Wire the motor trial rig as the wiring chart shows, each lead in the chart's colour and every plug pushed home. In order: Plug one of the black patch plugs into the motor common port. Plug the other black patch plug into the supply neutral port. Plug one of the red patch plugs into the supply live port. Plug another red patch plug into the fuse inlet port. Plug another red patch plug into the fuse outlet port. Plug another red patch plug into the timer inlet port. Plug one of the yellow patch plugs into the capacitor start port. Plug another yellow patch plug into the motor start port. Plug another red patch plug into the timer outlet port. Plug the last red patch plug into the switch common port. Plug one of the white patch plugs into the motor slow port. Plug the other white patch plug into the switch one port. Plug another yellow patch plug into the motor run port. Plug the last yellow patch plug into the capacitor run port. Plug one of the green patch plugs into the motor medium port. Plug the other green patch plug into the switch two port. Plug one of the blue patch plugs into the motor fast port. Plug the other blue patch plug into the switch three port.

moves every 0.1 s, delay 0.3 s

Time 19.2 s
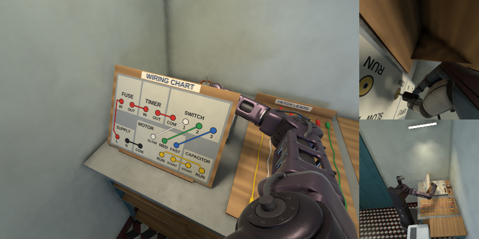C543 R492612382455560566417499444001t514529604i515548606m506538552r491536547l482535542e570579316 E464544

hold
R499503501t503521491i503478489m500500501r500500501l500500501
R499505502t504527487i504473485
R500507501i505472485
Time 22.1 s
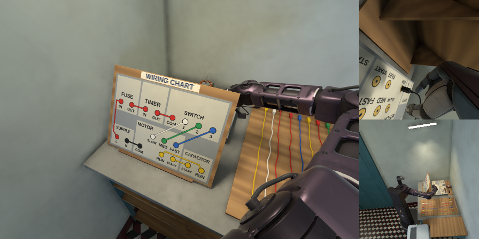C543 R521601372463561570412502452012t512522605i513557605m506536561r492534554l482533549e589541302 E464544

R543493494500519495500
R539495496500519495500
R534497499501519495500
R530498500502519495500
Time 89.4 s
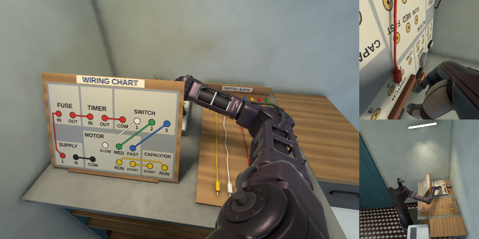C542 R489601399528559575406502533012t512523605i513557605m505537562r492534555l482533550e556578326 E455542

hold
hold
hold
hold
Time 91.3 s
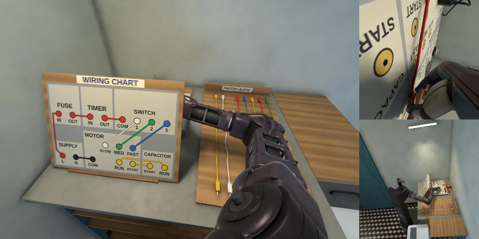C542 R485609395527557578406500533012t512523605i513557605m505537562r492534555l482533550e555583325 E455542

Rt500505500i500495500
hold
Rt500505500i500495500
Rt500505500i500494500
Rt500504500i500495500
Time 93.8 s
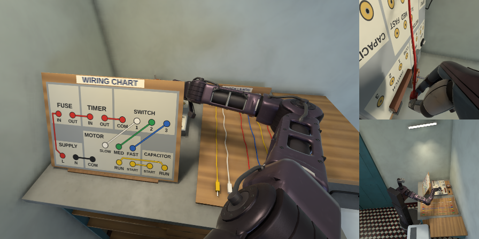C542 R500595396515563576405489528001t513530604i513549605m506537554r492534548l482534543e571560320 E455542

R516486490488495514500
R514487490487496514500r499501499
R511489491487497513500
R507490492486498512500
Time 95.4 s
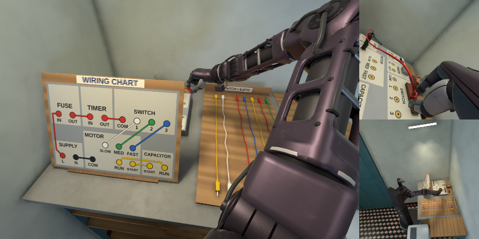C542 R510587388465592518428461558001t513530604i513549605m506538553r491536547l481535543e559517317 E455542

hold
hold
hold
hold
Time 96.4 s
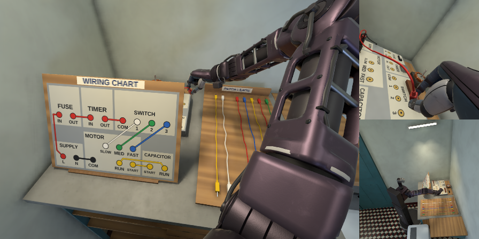C542 R510587388464592514431463562001t513530604i513549605m506538553r491536547l481535543e557516318 E455542

R500476499e499478501
R499478499e500480501
R499482499e501482502
R499489499e502489503
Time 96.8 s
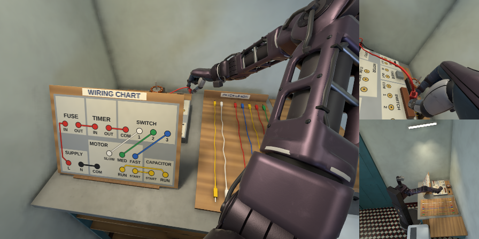C542 R510586388464592514431463562001t513530604i513549605m506538553r491536547l481535543e557515318 E455542

R500496499
hold
hold
hold
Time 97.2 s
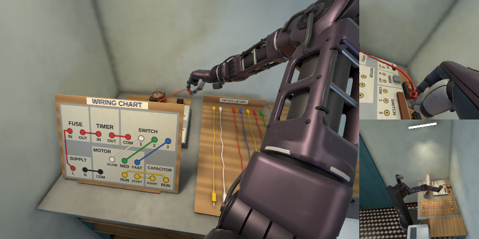C542 R510588388464592514431463562001t513530604i513549605m506538553r491536547l481535543e557517318 E455542

hold
hold
hold
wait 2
B501500500
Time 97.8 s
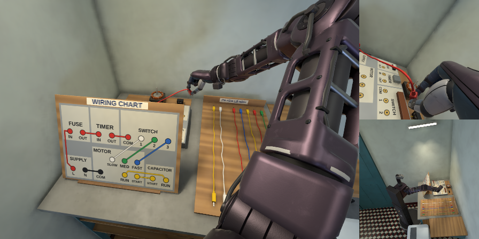C542 R510588388464592514431463562001t513530604i513549605m506538553r491536547l481535543e557517318 E455542

B507505504
B519513512
B531521521
B539526527
B542529528
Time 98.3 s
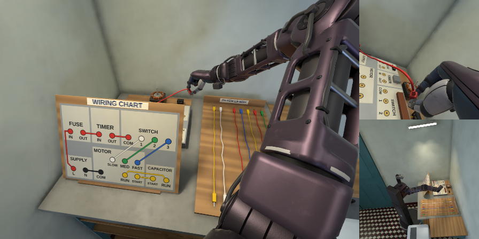C542 R509588388463592514431463562001t513530604i513549605m506538553r491536547l481535543e553517319 E455542

B538526525
B529520520
B517511512
B509505506
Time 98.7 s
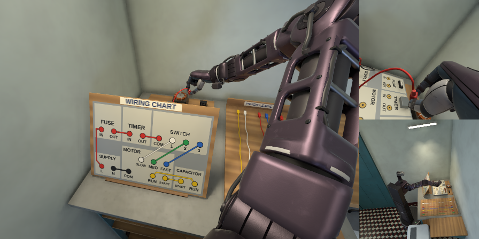C542 R510588388464592514431463562001t513530604i513549605m506538553r491536547l481535543e555516318 E455542

B514507509
B527514517
B538520524
B544523528
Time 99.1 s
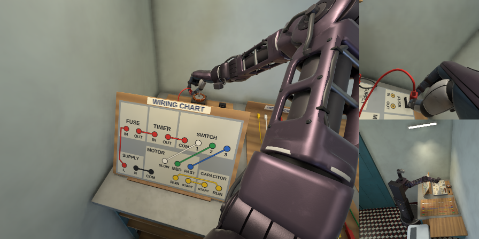C542 R510588388463592514431463562001t513530604i513549605m506538553r491536547l481535543e555517319 E455542

B544523528
B536519522
B524512515
hold
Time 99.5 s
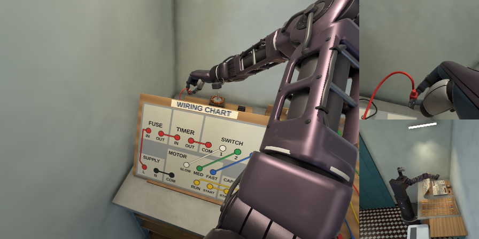C542 R510588388464592514431463562001t513530604i513549605m506538553r491536547l481535543e555516319 E455542

hold
hold
hold
hold
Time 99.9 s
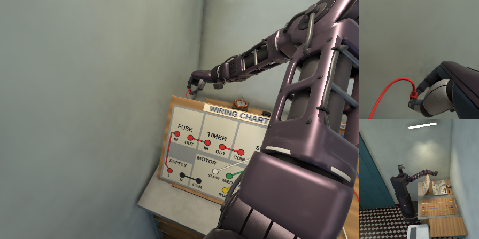C542 R511588388464592514431463563001t513530604i513549605m506538553r491536547l481535543e559517317 E455542

hold
hold
hold
hold
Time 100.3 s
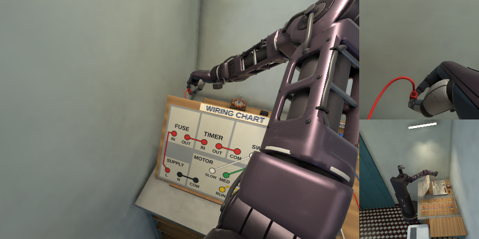C542 R510588388464592514431463562001t513530604i513549605m506538553r491536547l481535543e557517318 E455542

E497500
E479500
E449500
E417500
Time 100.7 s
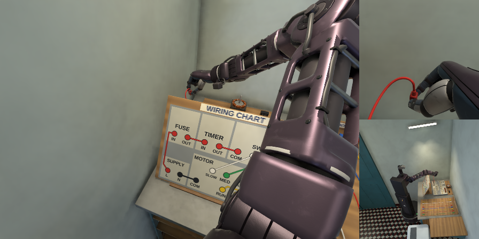C542 R510588388464592514431463562001t513530604i513549605m506538553r491536547l481535543e557517318 E455542

E396500
E394500
E412500
E445500
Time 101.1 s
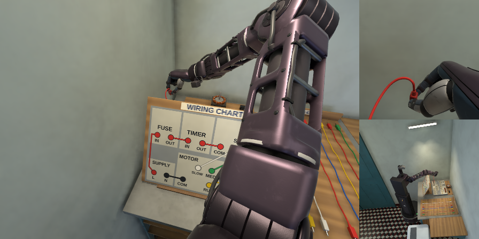C542 R472588386461592505418463545001t513530604i513549605m506538553r491536547l481535543e535517329 E442542

hold
hold
hold
hold
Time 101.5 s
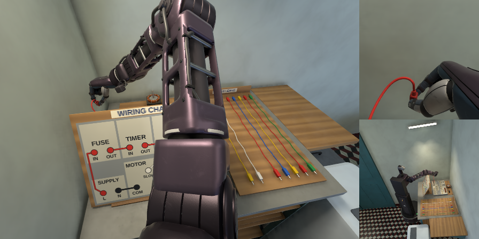C542 R419588367462592491408463513001t513530604i513549605m506538553r491536547l481535543e497517335 E421542

hold
hold
R502503508497507499500
R505507517494513497500
R505514520491516497500
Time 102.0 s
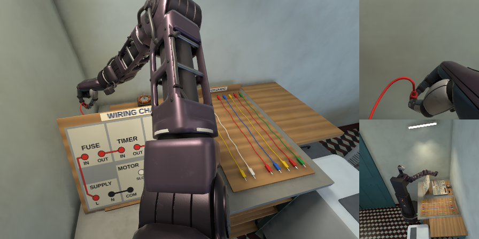C542 R416588366462592491408463512001t513530604i513549605m506538553r491536547l481535543e495517335 E420542

R504519518490517498500
R503524516490516498500
R503525515489516498500
R503525515489516498500
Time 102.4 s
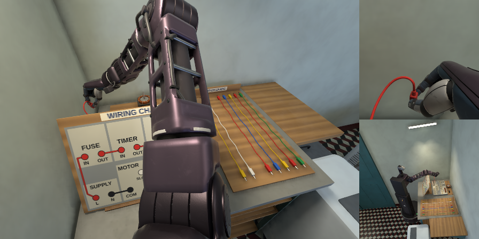C542 R418593373463592488411469534001t513530604i513549605m506538553r491536547l481535543e494520337 E420542

R504525515489516499500
R505525516489515499500
R506525516489515499500
R505523516488515499500
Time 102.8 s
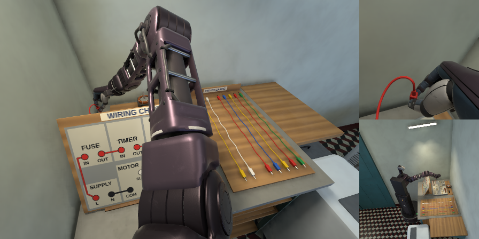C542 R419603379462591481421479557001t513530604i513549605m506538553r491536547l481535543e491527340 E420542

R506522516488515499500
R505520514488514499500
R505517510490513499500
R503510505494508499500
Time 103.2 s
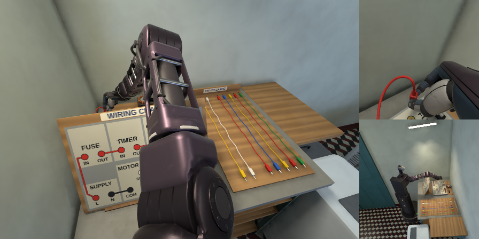C542 R421613386459587474434491575001t513530604i513549605m506538553r491536547l481535543e485534341 E420542

hold
hold
hold
hold
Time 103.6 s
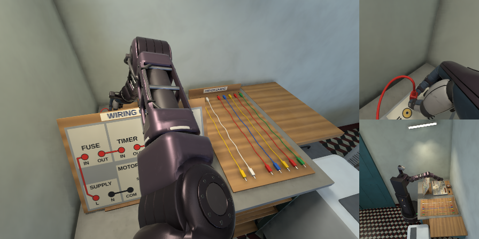C542 R423618389457585470444500583001t513530604i513549605m506538553r491536547l481535543e482538341 E420542

R500503495500500503500
R499507491499500506500
R500507492
R501504496
R500503498
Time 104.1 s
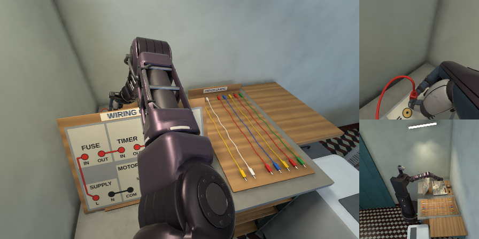C542 R422619389454584470444499583001t513530604i513549605m506538553r491536547l481535543e485539342 E420542

R500504498
R500504498
R500504499
R500504499
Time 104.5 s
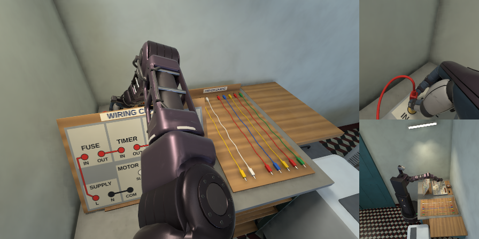C542 R422621387452582470444498583001t513530604i513549605m506538553r491536547l481535543e486541343 E420542

R501503499
hold
hold
hold
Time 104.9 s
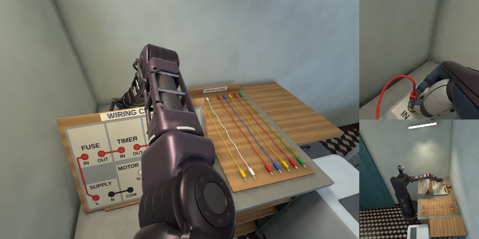C542 R422623387452582470444498583001t513530604i513549605m506538553r491536547l481535543e486543343 E420542

R500503498t502522490i505477489e496503500
R500505498t503528487i506472485e496503499
R500507498t503528486
R500507498i506472484
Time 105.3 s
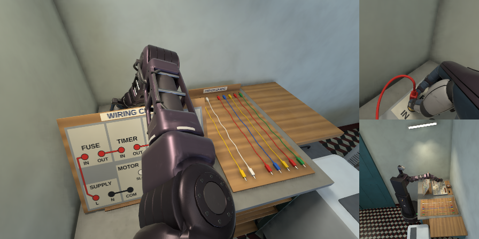C542 R422623387452582470444497583001t513530604i513549605m506538553r491536547l481535543e485543343 E420542

R501509498
R501510499
R500512499
R500510499
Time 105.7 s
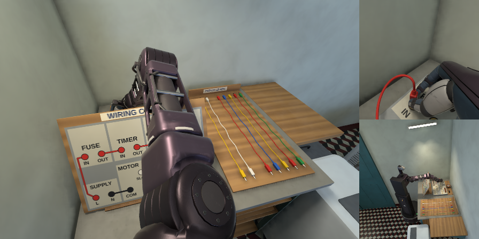C542 R422625387452582470444497583000t513531604i513549605m506538553r491536547l481535543e485545344 E420542

R500509498
hold
hold
R500504499500500499500t502521491i504478490
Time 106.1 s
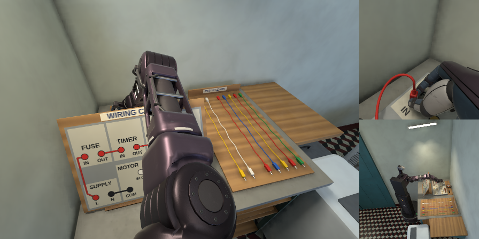C542 R421627388451582470444497583000t514531604i514549605m506538553r491536547l481535543e484547344 E420542

R500499499500500500500t500507498i501492498
R500499498t500499500i500501500
R501499499t500497500i500503500
R505493501t500496500i500505500
R510485505t499493500i499506500m500498503r500499504l501498502
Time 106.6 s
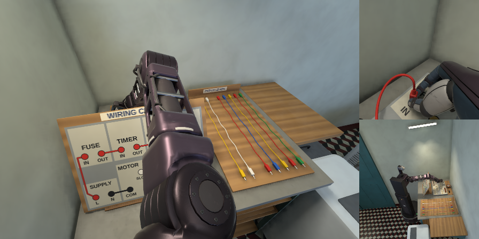C542 R422626388451582470444496583001t514530604i513549606m506538553r491536547l481535543e486546344 E420542

R516481508m500499503r500499503l500499502
R518482509t499497500i499502500m499499506r500498506l500498505
R513488506m499498504r500500503l500499504
Rm500498504r500500503l501500502
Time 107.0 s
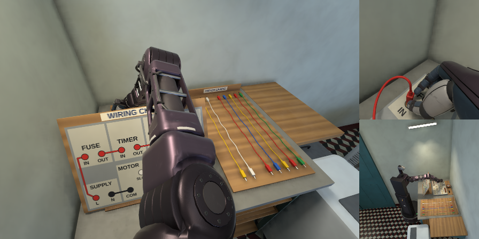C542 R425623389451582470444497583009t514524604i513555606m506537554r491535549l482534544e488542343 E420542

Rm500499503l501500501
Rr500500502l501500501
hold
Rm500501501l500500502
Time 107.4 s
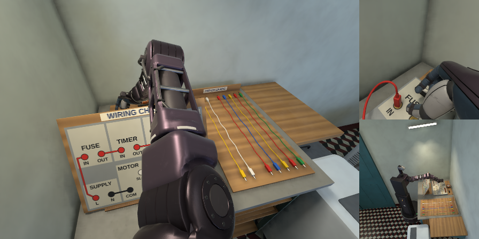C542 R429619392451582470444497583010t513523604i512556606m505535559r491535553l482533548e489540343 E420542

Rr500500501
R500500498m500501501
Rr500499501
Rm500501501
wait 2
R500497498
R500490498e498492500
R500482498e497483500
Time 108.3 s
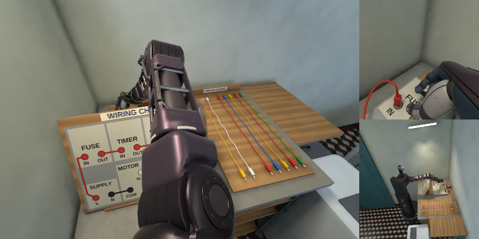C542 R429619391451582470444497583011t513523604i512556606m506537562r491534556l482533550e489540343 E420542

R500476498e498478500
R500477498e499479500
R500482499e500484500
R500490499
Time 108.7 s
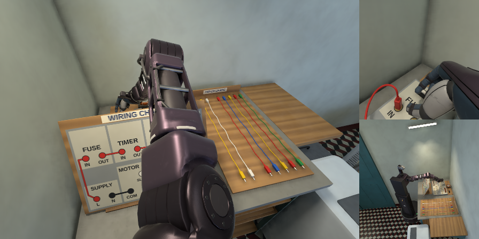C542 R429619391451582470444497583011t513523604i512556606m506537562r491534556l482533550e488538343 E420542

hold
hold
hold
hold
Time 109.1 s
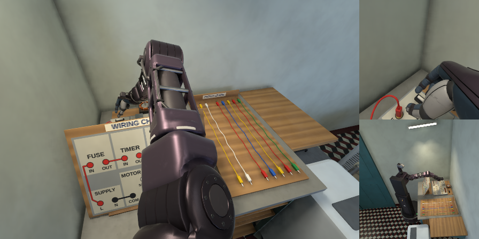C542 R429619391451582470444497583011t513523604i512556606m506537562r491534556l482533550e488540343 E420542

B498499496
B492496483
B485493467
B482492460
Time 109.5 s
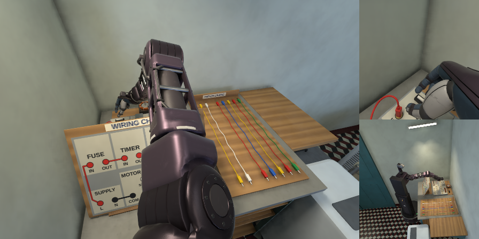C542 R429619391451582470444497583011t513523604i512556606m506537562r491534556l482533550e489540343 E420542

B485493467
B492496483
hold
hold
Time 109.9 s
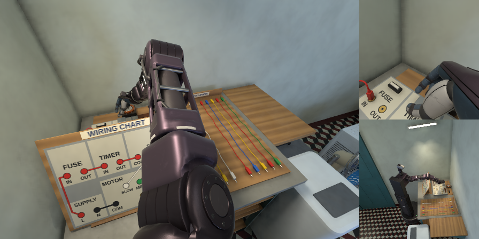C542 R429619391451582470444497583011t513523604i512556606m506537562r491534556l482533550e487540342 E420542

hold
hold
hold
hold
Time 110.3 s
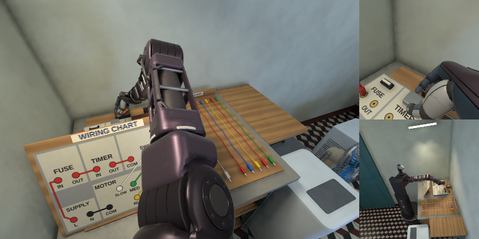C542 R429619391451582470444497583011t513523604i512556606m506537562r491534556l482533550e489540343 E420542

hold
R505491496502505494500
R513482495503510488500
R524476492504513485500
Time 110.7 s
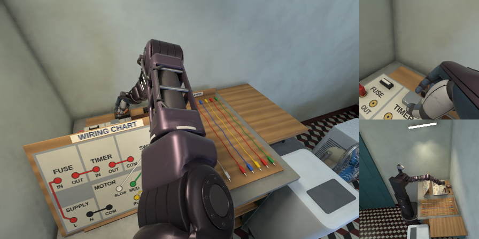C542 R429619391451582470444497583011t513523604i512556606m506537562r491534556l482533550e489540343 E420542

R533477490504513485500
R536482490503512487500e522468489
R536488490501511489500e534482494
R535492489500510489500e543492496
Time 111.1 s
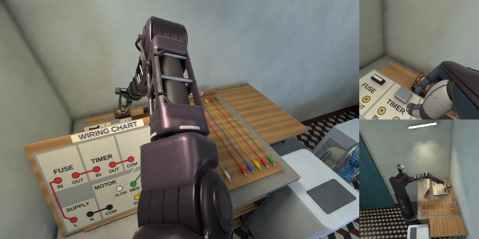C542 R438611389463591481457501590011t513523604i512556606m506537562r491534556l482533550e493525339 E420542

R541493488500512489500e541492493
R550493485500514488500e528483488
R555494484499515487500e518478484
R556496483499515487500e512477484
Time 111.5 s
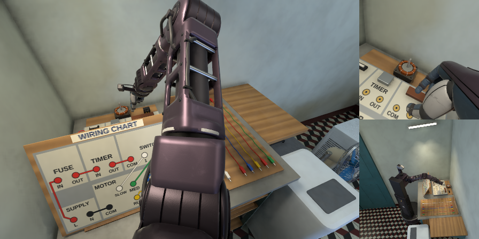C542 R453607386474596487473506596011t513523604i512556606m506537562r491534556l482533550e509519336 E420542

R556500484498515487500
R556502485497515488500
R556503486497515488500
R557504486497515489500
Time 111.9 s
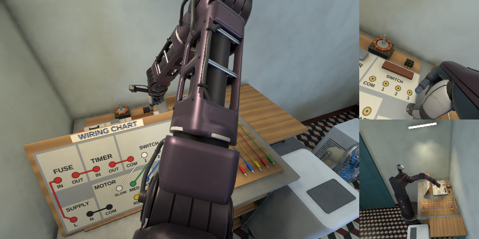C542 R475606381488599490494510599011t513523604i512556606m506537562r491534556l482533550e516511330 E420542

R557506485496514489500
R556507485495515489500
R555508486495515488500e491497499
R555509486495515488500e490501503
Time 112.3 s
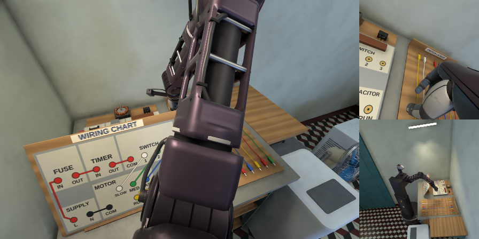C542 R499608375500599486516514598011t513523604i512556606m506537562r491534556l482533550e518506326 E420542

R555511486494515488500
R555512486494515488500e488509510
R555513487493515488500e489513513
R554512487493515488500e493518515
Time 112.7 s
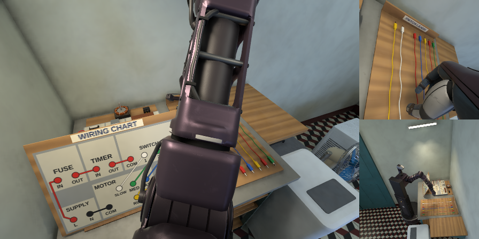C542 R522611369511597478539516591011t513523604i512556606m506537562r491534556l482533550e515505326 E420542

R551513488492515488500
R550514488492515488500
R547515488492514488500
R545515489491514488500
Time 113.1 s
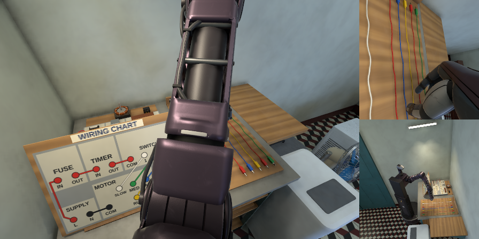C542 R544616364520591465560517578011t513523604i512556606m506537562r491534556l482533550e513512331 E420542

R542514490491514488500
R539514490491514487500
R536514491491513487500
R532515492490513487500
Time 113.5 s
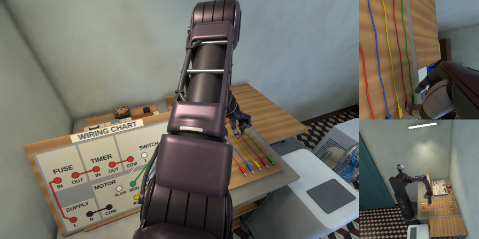C542 R563622359525582449577515562011t513523604i512556606m506537562r491534556l482533550e517523337 E420542

R528515493490513487500
R524515493490512488500
R518515493491510489500
R512514494492508490500
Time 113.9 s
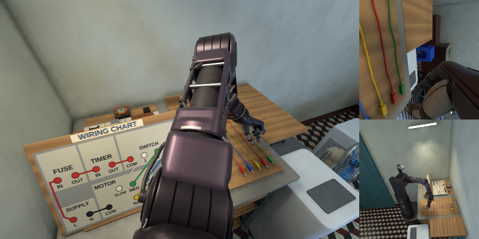C542 R577628356528569433589508545011t513523604i512556606m506537562r491534556l482533550e519540342 E420542

R506510495495505494500
hold
hold
hold
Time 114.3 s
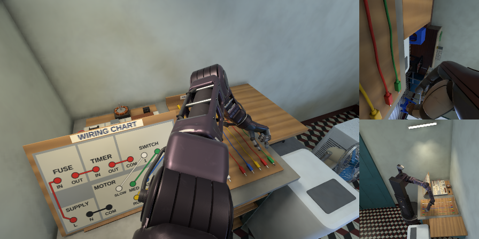C542 R583633353527558423594501533011t513523604i512556606m506537562r491534556l482533550e518558343 E420542

hold
hold
R498499500
hold
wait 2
